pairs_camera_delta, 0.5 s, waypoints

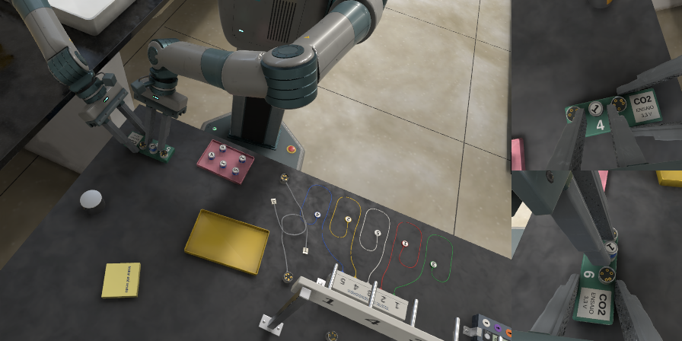R -334 -85 1011, 46 64 61, -38 77 -52, 49. L -282 -79 986, -28 76 59, -89 -44 14, 30. Base. Camera 874, 12 -52 -85

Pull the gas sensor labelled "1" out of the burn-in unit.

R: position x=+0 y=+4 z=+8 rotation rx=-0.3 ry=-0.7 rz=-0.4 grip=-10 | L: position x=-1 y=+1 z=+1 grip=-30 | base forward=+0 left=+0 turn_left=+0.0
